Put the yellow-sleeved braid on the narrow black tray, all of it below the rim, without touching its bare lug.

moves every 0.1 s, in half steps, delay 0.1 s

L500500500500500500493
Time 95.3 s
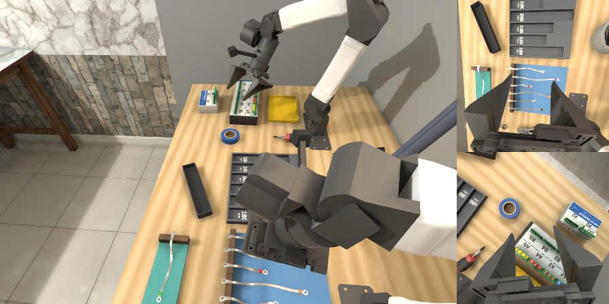C545 R507619431459587475431488572075 L526607314493593537595517474075

L504508498494512506500
L512518494485530513485
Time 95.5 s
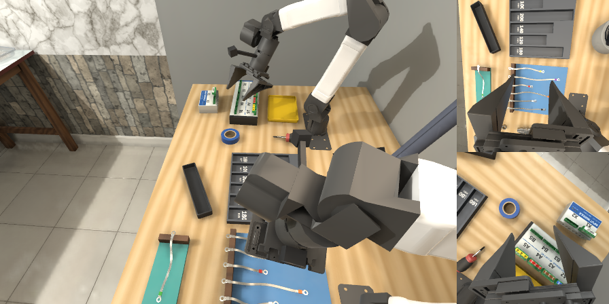C545 R507619431459587475431488572075 L526607314493593537595517474068

L522534491475556527500
L535552485462584539486
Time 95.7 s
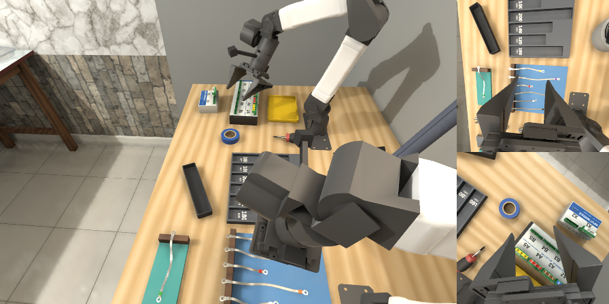C545 R507619431459587475431488572075 L527607314493593536593519469053

L537570481454604546500
L531582479448618550486
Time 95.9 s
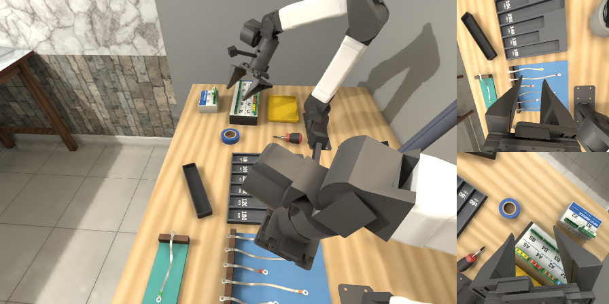C545 R507619431459587475431488572075 L530610314493595531584523450039

L515590481446624554500
L497592484444626556496
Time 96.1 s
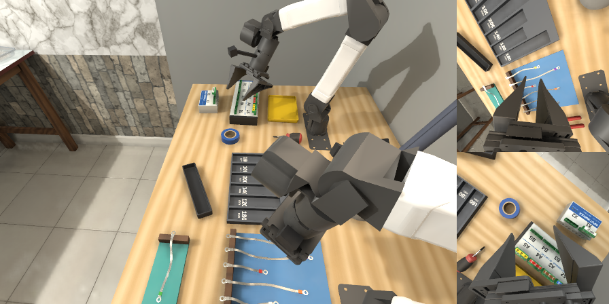C545 R507619431459587475431488572075 L534615313491597523565523427025

L482590487448622556500
L470584493452614552500
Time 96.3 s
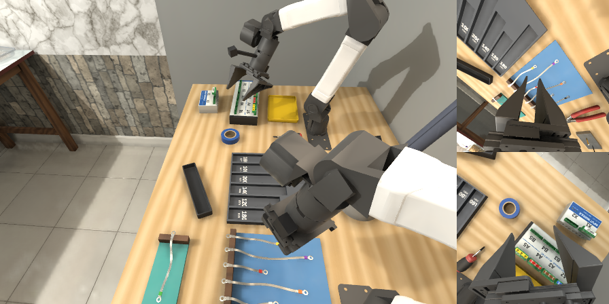C545 R507619431459587475431488572075 L537621312486598514537518409021

L464568497460596547500
L462552501468576539500
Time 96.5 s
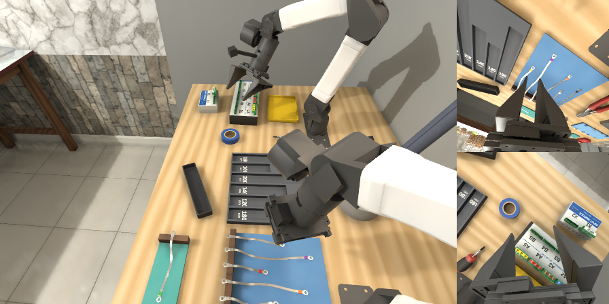C545 R507619431459587475431488572075 L536627312479598508510510401021

L464534503479552531500
L470520503487532522500
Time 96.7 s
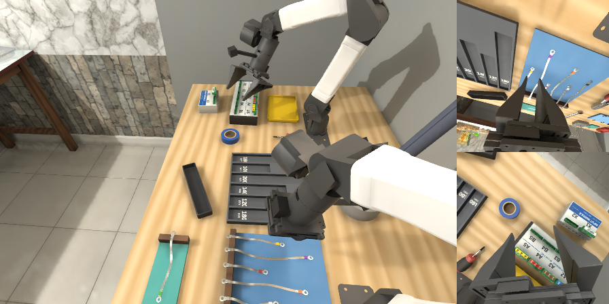C545 R507619431459587475431488572075 L535631312474596505492503400021

L478514501
hold
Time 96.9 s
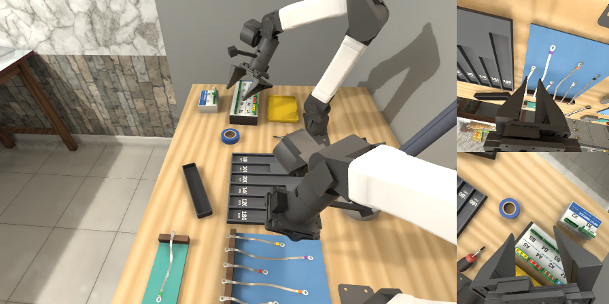C545 R507619431459587475431488572075 L533632312470595505485500401021

hold
L484518499494506506500
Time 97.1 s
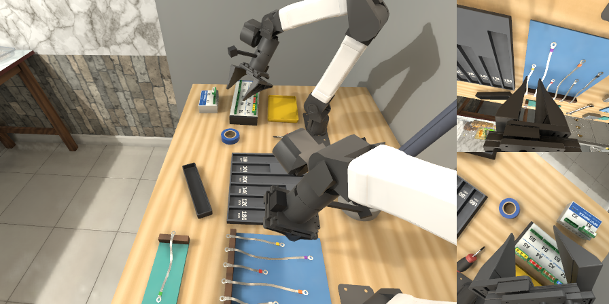C545 R507619431459587475431488572075 L533632312468595505483500401021

L472528499492508506500
L460544502490508506500
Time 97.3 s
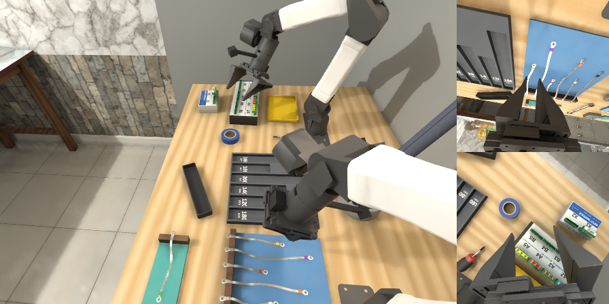C545 R507619431459587475431488572075 L532632312468595505482499402021

L448558502488510506500
L448562504488510508500
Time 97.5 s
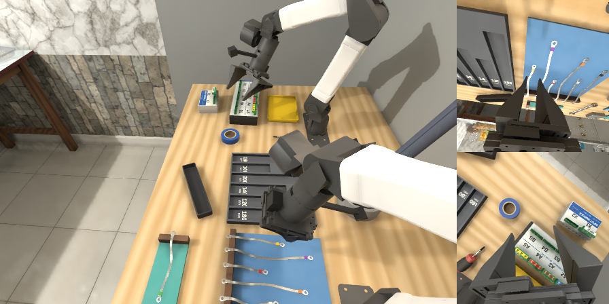C545 R507619431459587475431488572075 L531634312469595503481497402021

L456558504492512510500
L468550505
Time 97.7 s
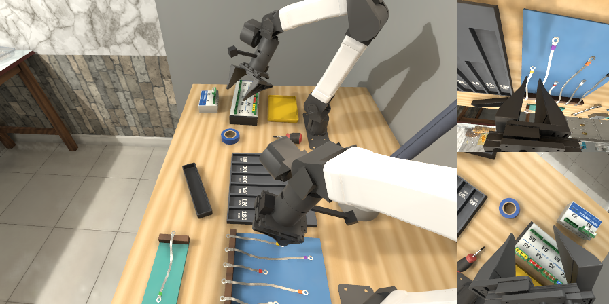C545 R507619431459587475431488572075 L528639312469595500479493402021

L476542503498508510500
L480534503
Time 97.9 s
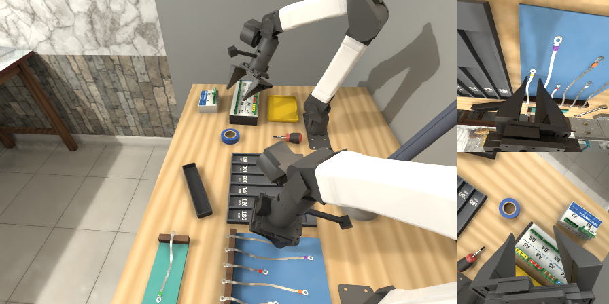C545 R507619431459587475431488572075 L527642312468595500476492403021

L482532501
L484526499
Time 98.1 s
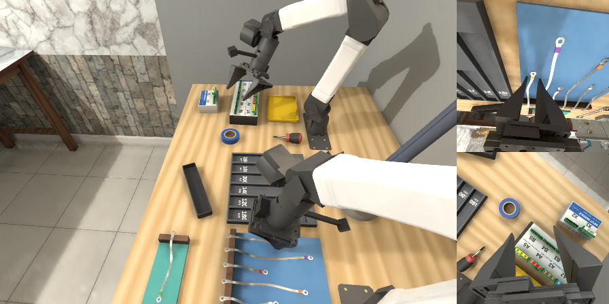C545 R507619431459587475431488572075 L526644313467595500475492403021

hold
hold
L486524497500500506479
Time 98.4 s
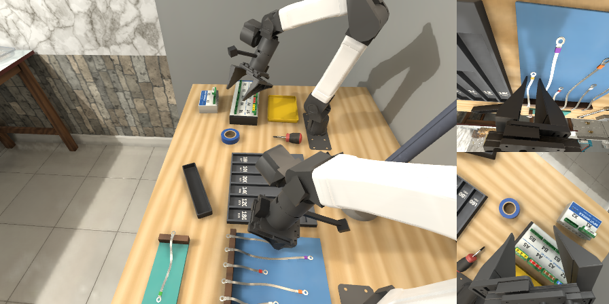C545 R507619431459587475431488572075 L526644313467595501475492404021

hold
L486522495
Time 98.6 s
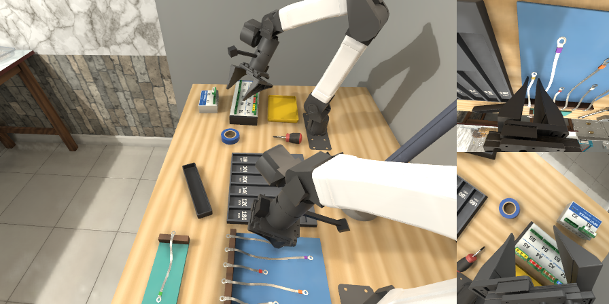C545 R507619431459587475431488572075 L526644314468595503474494404007

hold
hold
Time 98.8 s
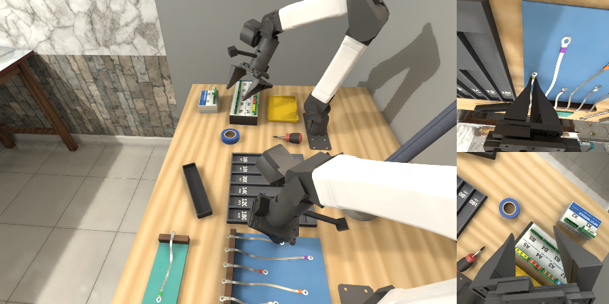C545 R507619431459587475431488572075 L526644314467594503474494404005

hold
L488494494496506506500
L488466502500514506500
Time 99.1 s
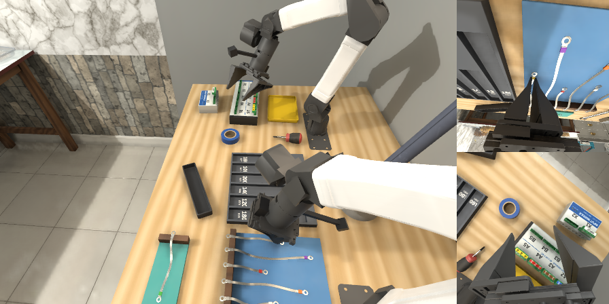C545 R507619431459587475431488572075 L526644314467594503474494404005

L482436507502522506500
L473404513506530506500
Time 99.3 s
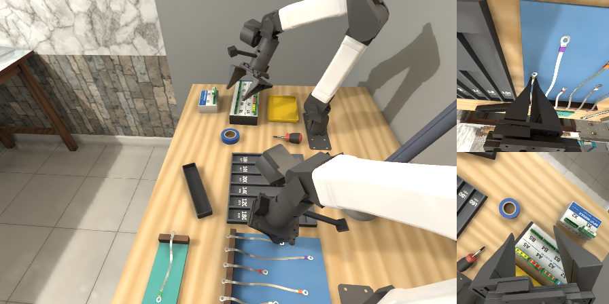C545 R507619431459587475431488572075 L526644314467594504472494404005

L457380518508536506500
L445376514506542504500
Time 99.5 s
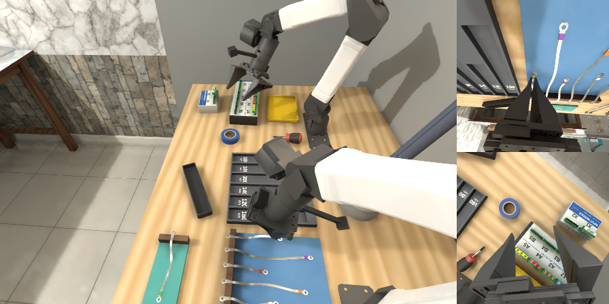C545 R507619431459587475431488572075 L523637316465594507466495406005

L436388508500548500500
L428402507496554498500
